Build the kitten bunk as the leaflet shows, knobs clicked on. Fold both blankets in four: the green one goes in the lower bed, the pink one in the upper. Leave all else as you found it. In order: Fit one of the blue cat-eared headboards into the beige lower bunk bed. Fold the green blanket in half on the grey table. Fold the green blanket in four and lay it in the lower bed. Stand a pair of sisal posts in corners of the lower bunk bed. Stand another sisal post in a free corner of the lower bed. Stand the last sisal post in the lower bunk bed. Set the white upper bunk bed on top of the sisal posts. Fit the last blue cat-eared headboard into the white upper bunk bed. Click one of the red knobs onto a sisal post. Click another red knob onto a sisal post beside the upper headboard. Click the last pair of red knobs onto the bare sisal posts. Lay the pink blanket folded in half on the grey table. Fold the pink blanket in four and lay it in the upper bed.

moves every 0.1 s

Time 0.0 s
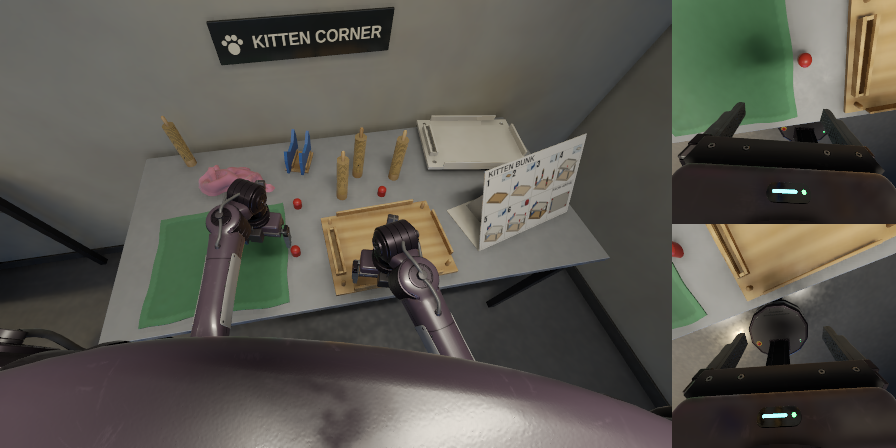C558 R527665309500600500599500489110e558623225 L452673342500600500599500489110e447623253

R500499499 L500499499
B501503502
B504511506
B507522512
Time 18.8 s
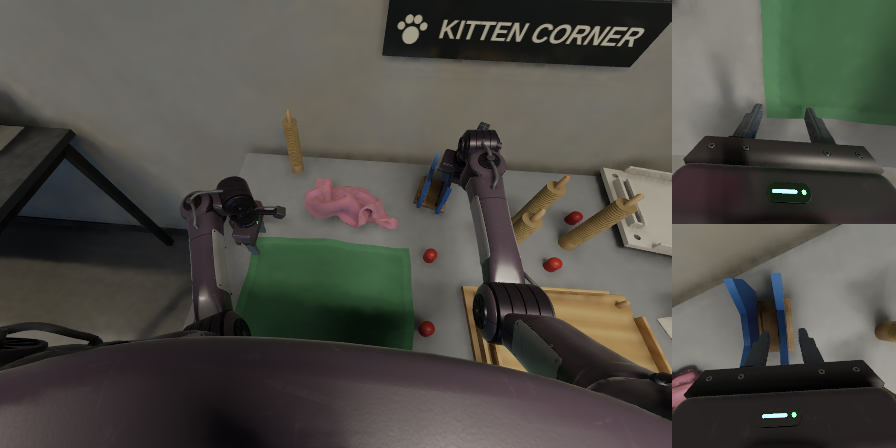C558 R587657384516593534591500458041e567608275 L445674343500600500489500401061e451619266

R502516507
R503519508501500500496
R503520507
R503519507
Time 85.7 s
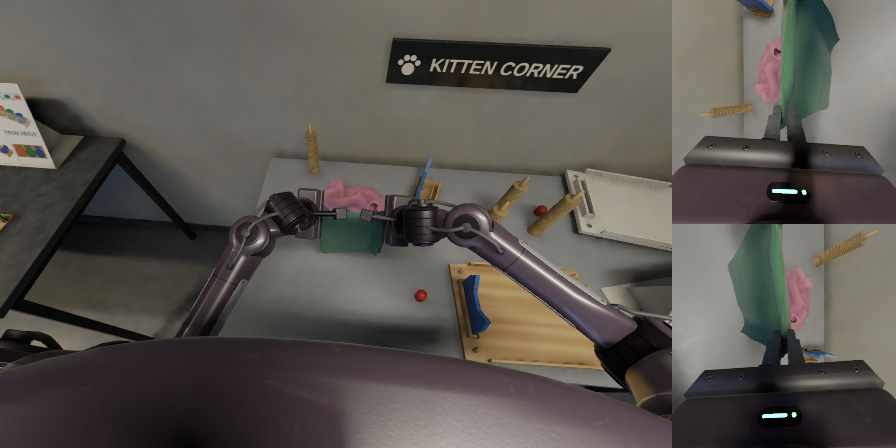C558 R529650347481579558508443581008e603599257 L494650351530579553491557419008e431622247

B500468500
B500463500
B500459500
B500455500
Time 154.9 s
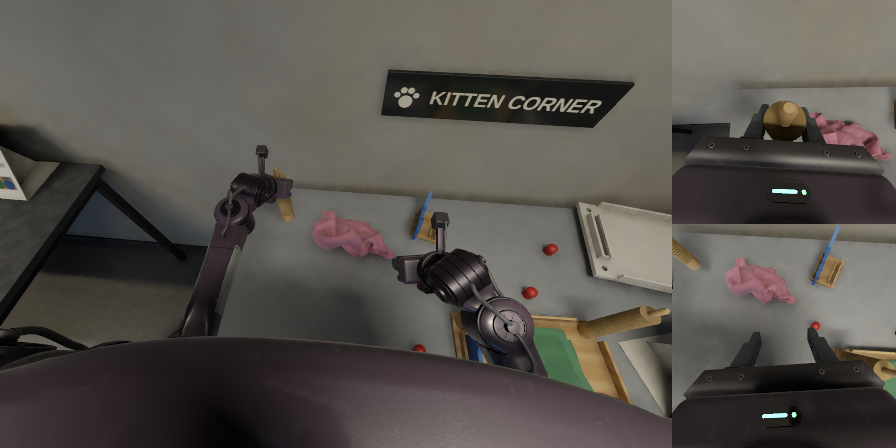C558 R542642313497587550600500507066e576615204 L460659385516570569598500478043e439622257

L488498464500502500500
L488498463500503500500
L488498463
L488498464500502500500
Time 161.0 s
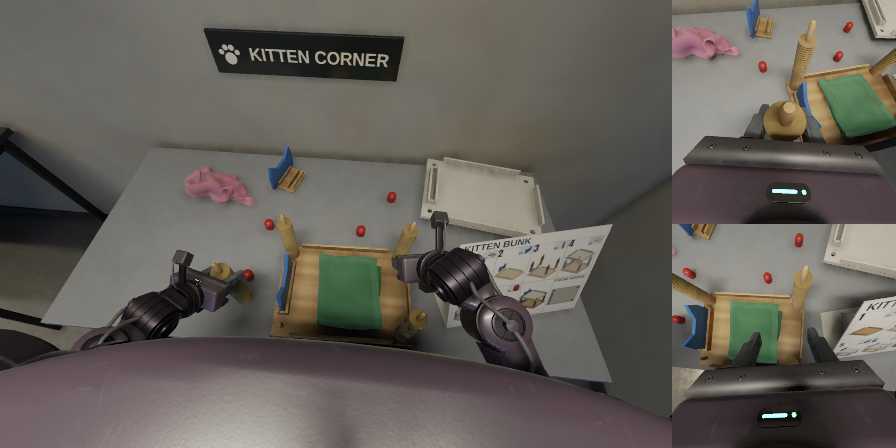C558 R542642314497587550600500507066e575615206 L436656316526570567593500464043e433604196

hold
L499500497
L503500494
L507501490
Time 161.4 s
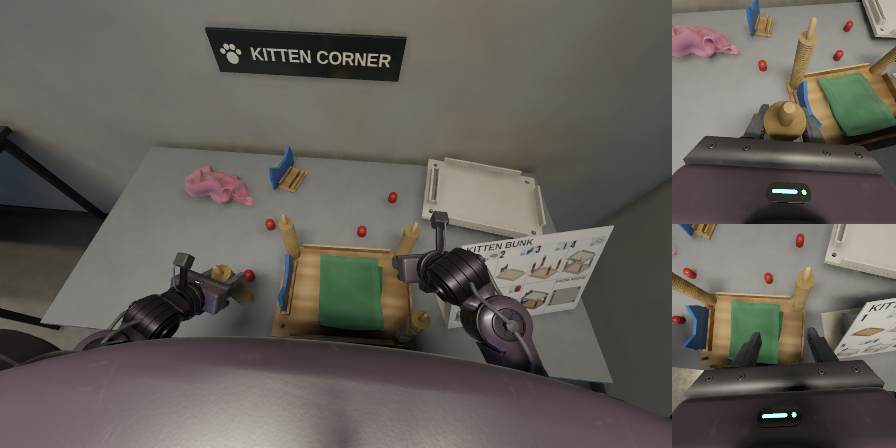C558 R542642314497587550600500506066e577615205 L437657314526570567593500464043e436603194

L510501486
L511501483
L511502482
L510503482
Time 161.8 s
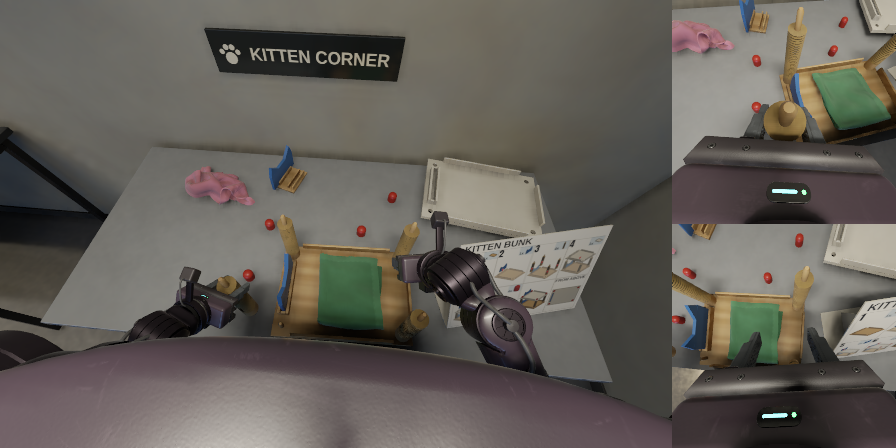C558 R542642314497587550600500506066e576615206 L441658307526570567593500464043e441599189

L511503484
L513503486
L515503488
L517504492
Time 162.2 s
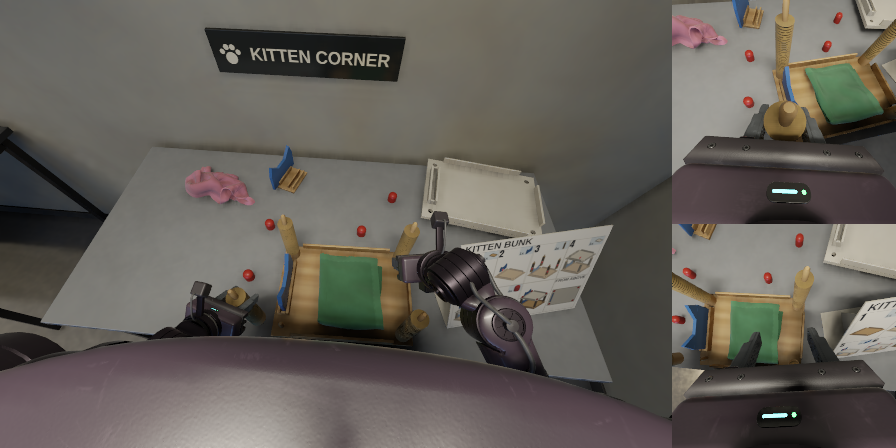C558 R542642314497587550600500506066e576615206 L447660302526570567593500464043e447593184

L518504495
L519504496e506493496
L520504496e497493495
L519504496e493494496
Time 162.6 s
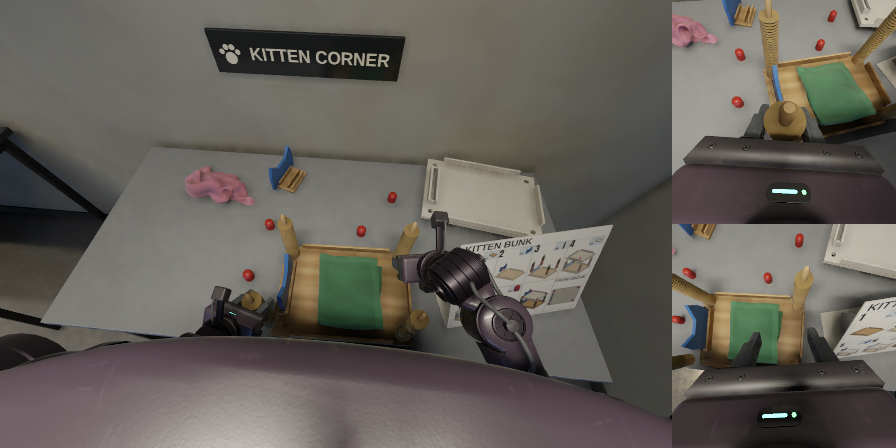C558 R542642314497587550600500507066e576615206 L456662300526570567593500464043e450590182

L517504496e492495497
L512506498
L506509498
L502507499
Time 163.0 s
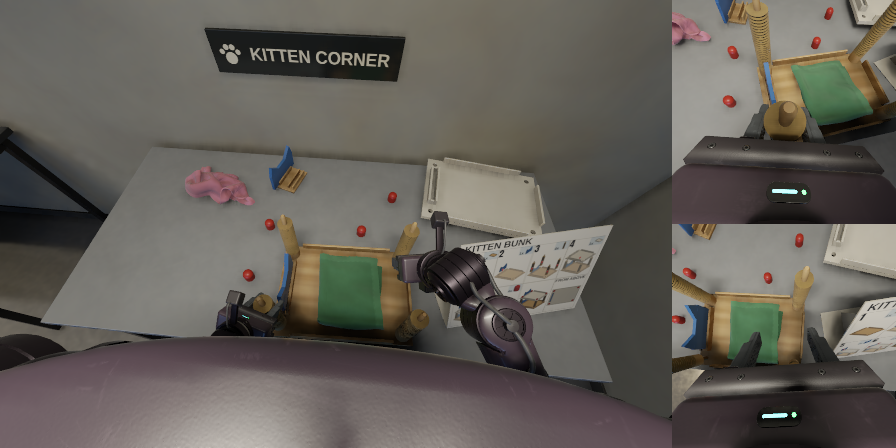C558 R542642314497587550600500506066e576615206 L460666299526570567593500464043e449589182

L500505499
hold
hold
L500499500
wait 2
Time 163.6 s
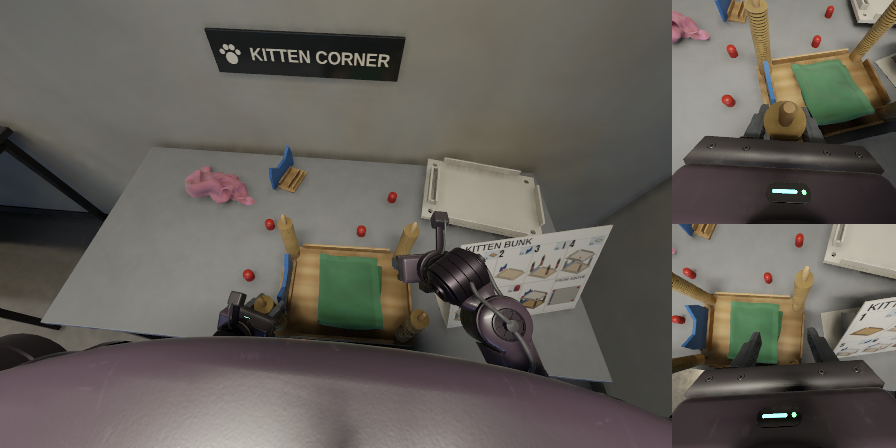C558 R542642314497587550600500506066e576615206 L460667299526570567593500464043e449590182

hold
L500500499
L500502499
L500503499
L500504499499501500500
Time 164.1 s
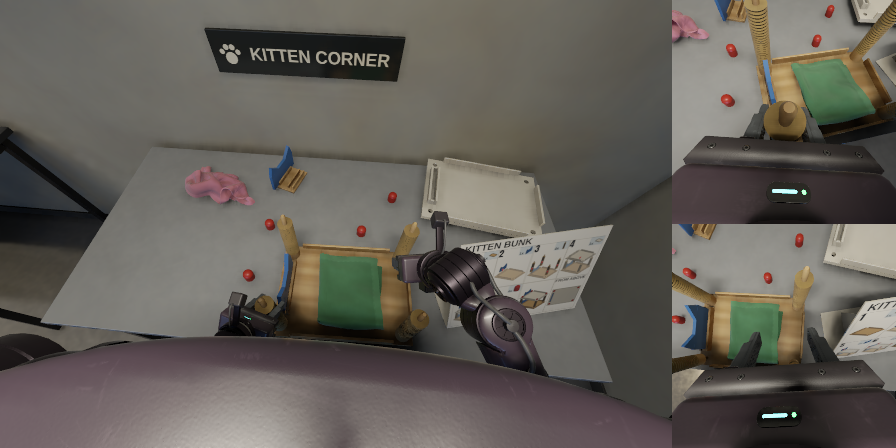C558 R542642314497587550600500506066e576615206 L461668299526570567593500464043e449590183

L500504498
L500503499
L500503499
L500504499
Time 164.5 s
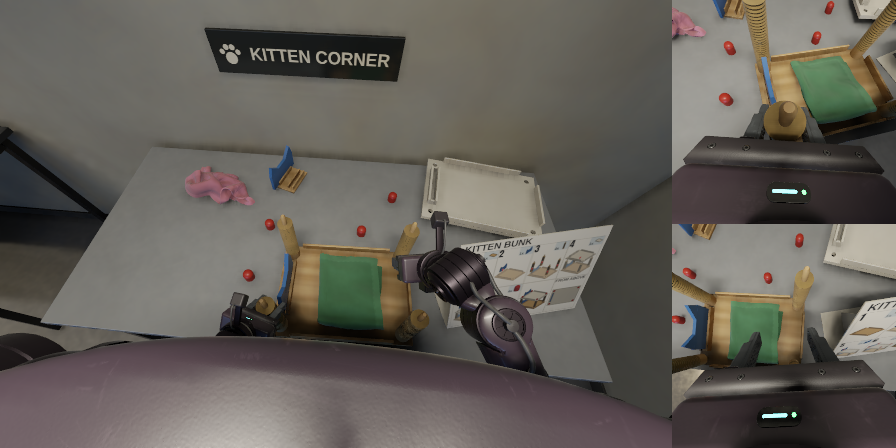C558 R542642314497587550600500506066e576615206 L461670299526570566593500463043e448591183

L500503498
L500502498
hold
L500500499
hold
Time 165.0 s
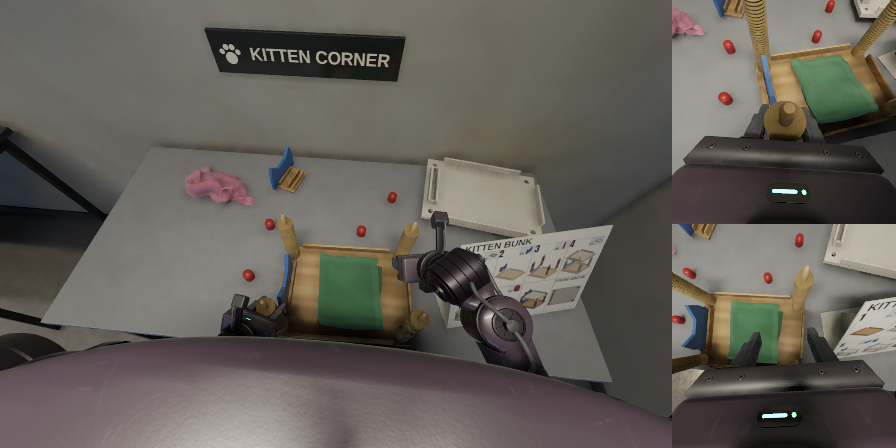C558 R542642314497587550600500506066e576615206 L461671299526570566593500463043e448592183

hold
L500500499
L500502499
L500504499
L500505499
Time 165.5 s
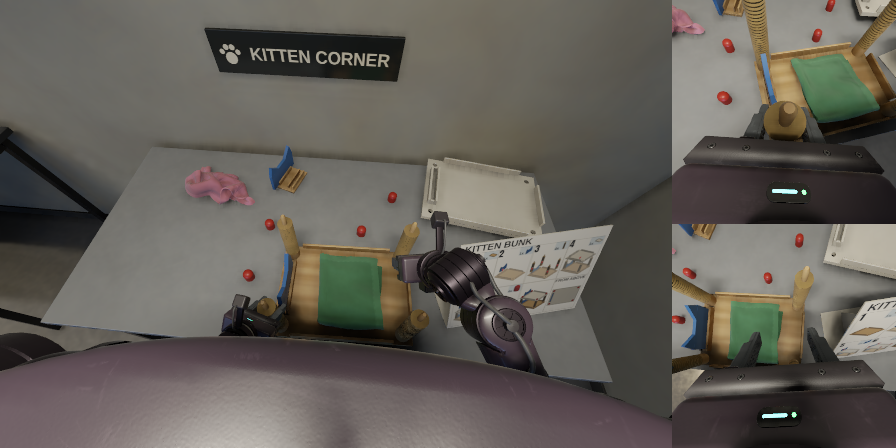C558 R542642314497587550600500506066e576615206 L461672299526570566593500463043e448592184

L500505499
L500505499
L500505499
L500506499
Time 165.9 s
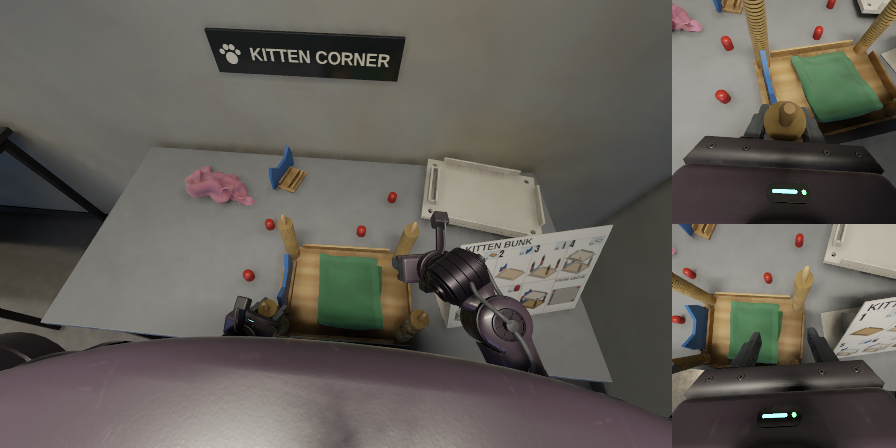C558 R542642314497587550600500506066e576615206 L461675299526570566593500463043e448593185

L500506499
L499505499
L499505498
L499506498
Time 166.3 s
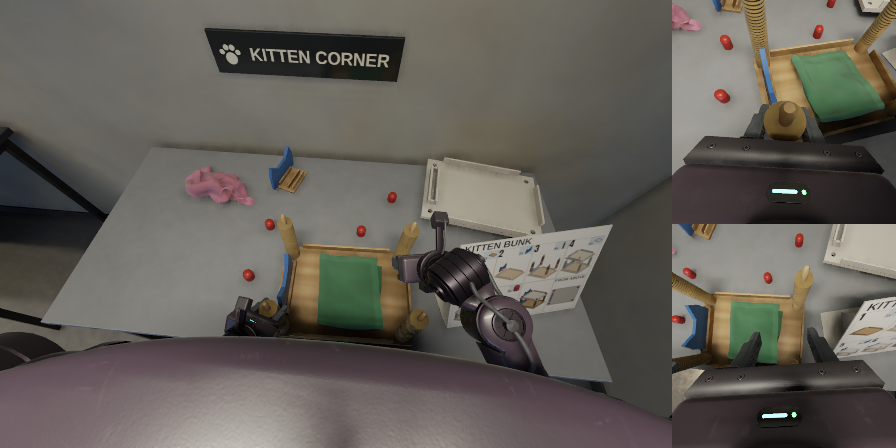C558 R542642314497587550600500506066e576615206 L461676300526570566593500463043e448594185

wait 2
L499504498
L499503498
L499501498
L499500498
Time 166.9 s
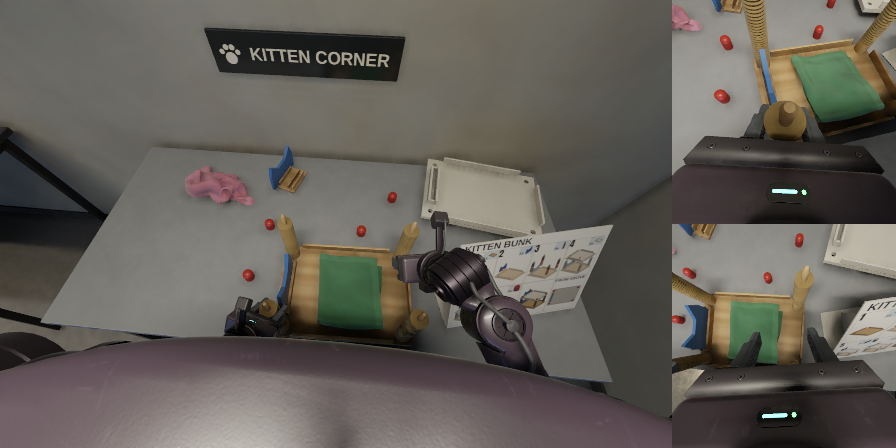C558 R542642314497587550600500507066e576615206 L461676299527570566593500463043e448594185

hold
hold
L500500499499500500530
hold
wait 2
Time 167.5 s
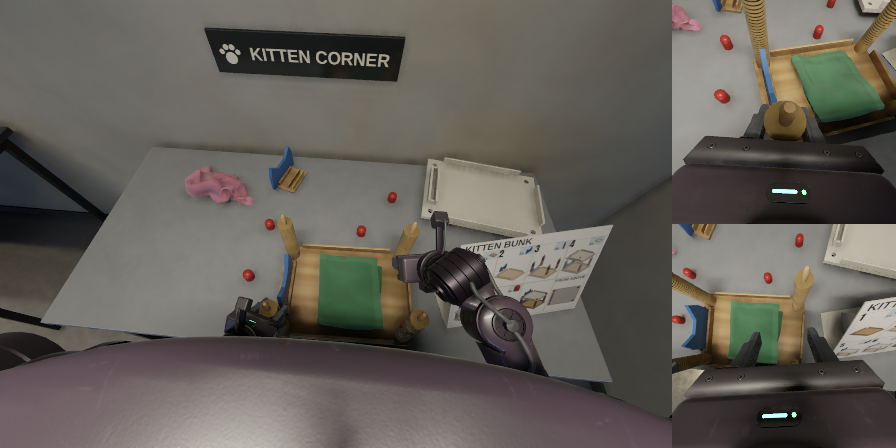C558 R542642314497587550600500506066e576615206 L461676299526570566593500463050e448594185

L499499499500500500500
hold
hold
L500500500
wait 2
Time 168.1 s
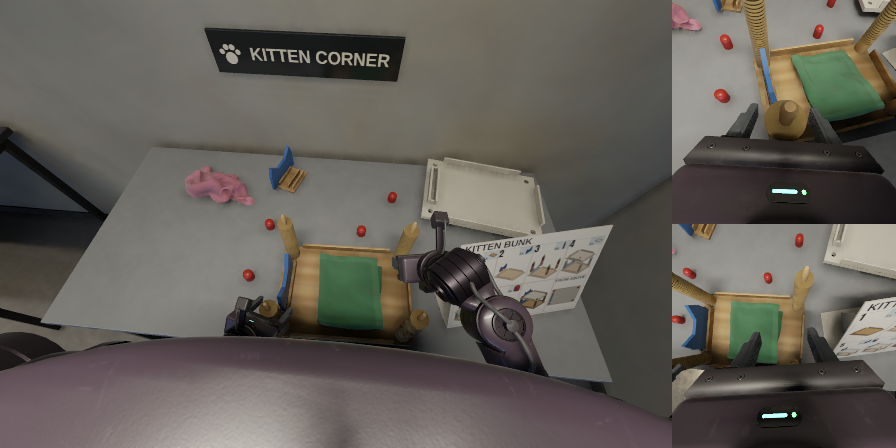C558 R542642314497587550600500506066e576615206 L461676299526570566593500463073e448594185

L500497499
L499494498499500500503
L499489497497500501500
L498484497496500502506
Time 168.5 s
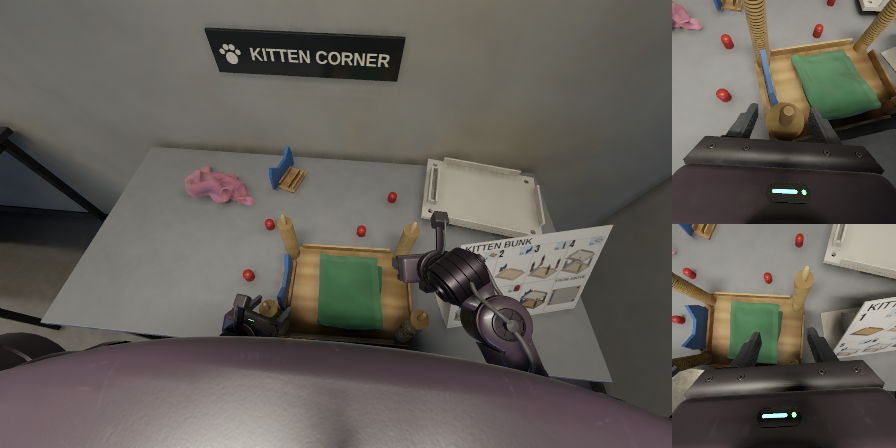C558 R542642314497587550600500506066e576615206 L461672299526573564593500463073e448593184

L499479497495500502500
L499475498494499502500
L499472500493498502500
L500471503492498503500e490501500
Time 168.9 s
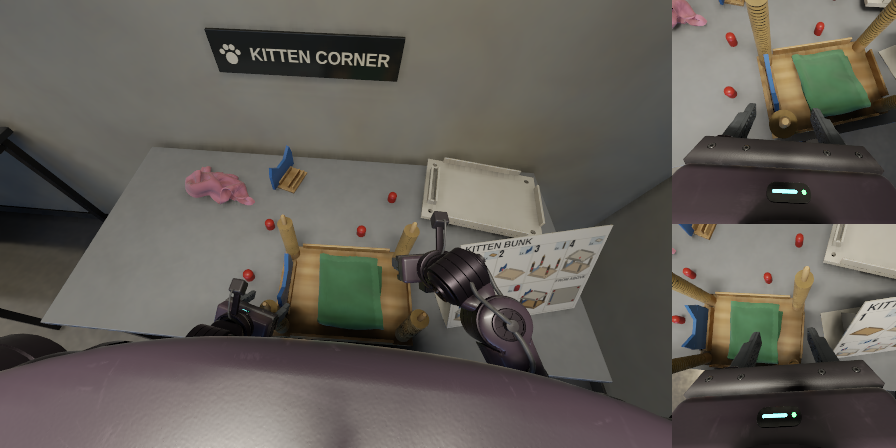C558 R542642314497587550600500506066e576615206 L460661298522579557594500465079e449590182

L501471506492498503500e488507504
L502473510493498502497
L503476514494498502500
L505480518495497502490
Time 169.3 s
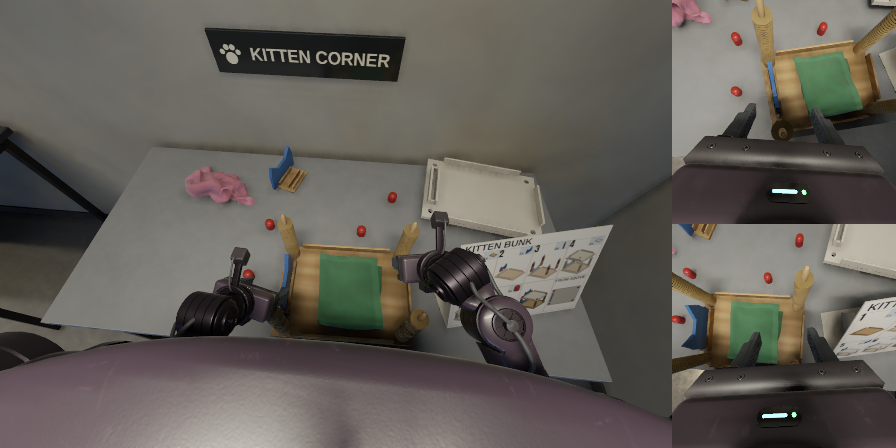C558 R542642314497587550600500506066e576615206 L462649304517586549595500468077e446595186

L507484522496497502500
L507488525497498501492
L506491527498498500500
L507492527499497500495
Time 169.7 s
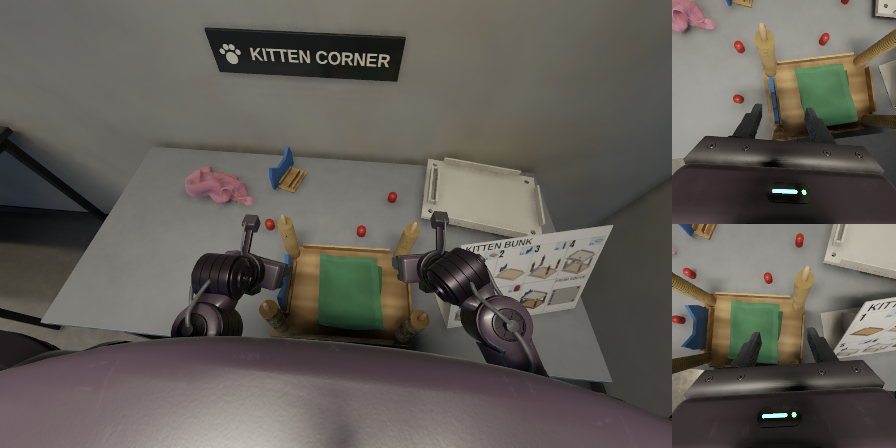C558 R542642314497587550600500506066e576615205 L465644315514588546596499472057e434610202

L508493525499497501500
L507494520
L505495514500499500500
L504496508
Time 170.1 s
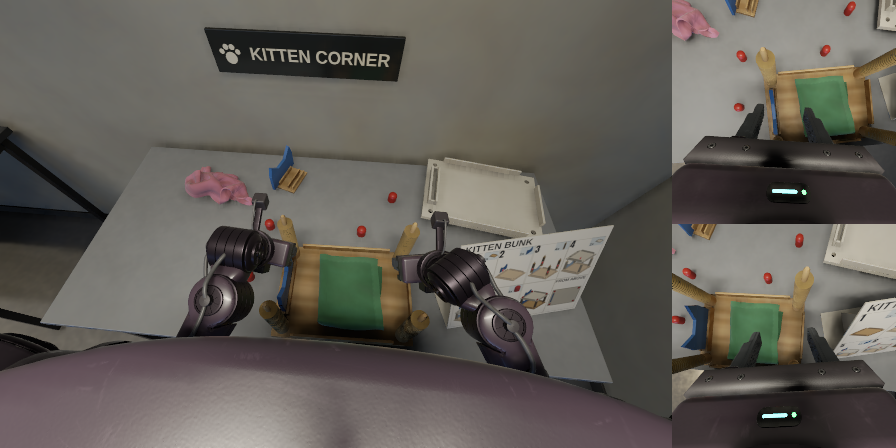C558 R542642314497587550600500506066e576615205 L468642323512588545597500474057e427617218

hold
hold
hold
hold
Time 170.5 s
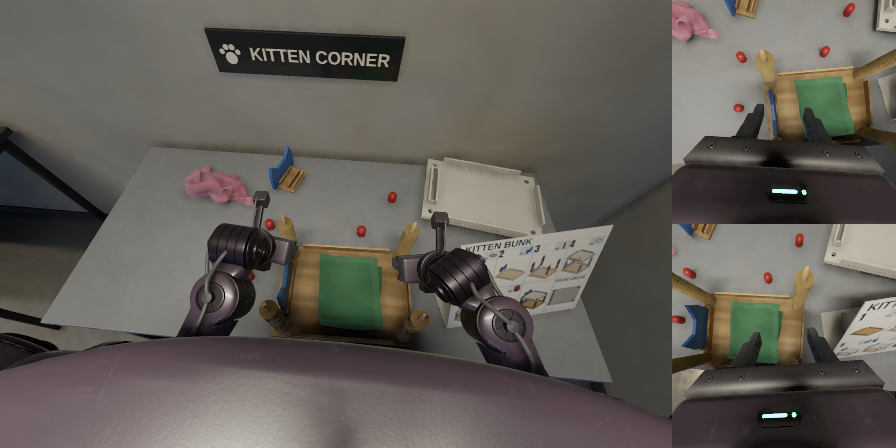C558 R542642314497587550600500507066e576615205 L468642324512588545597500474057e427617219

B500499500
B503495499
B507489497
B513482495
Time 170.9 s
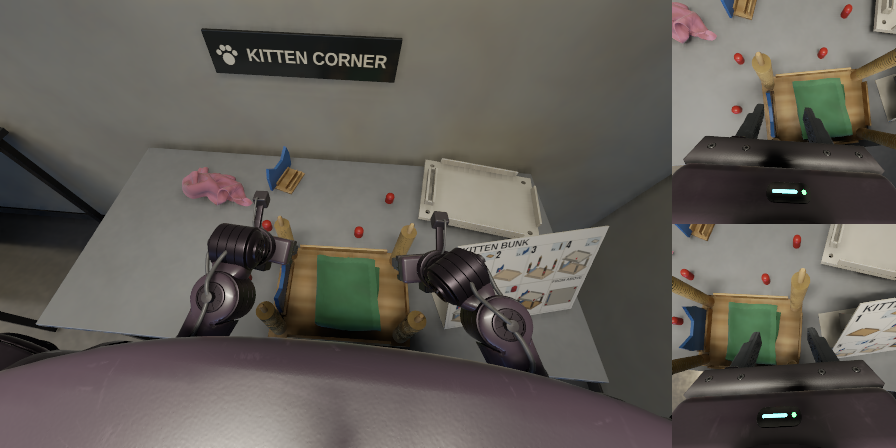C558 R543642314497587550600499506066e577615206 L469642324513588545597500474057e428617219

B518475492
L504500502 B523467490
B527461489
B531457488
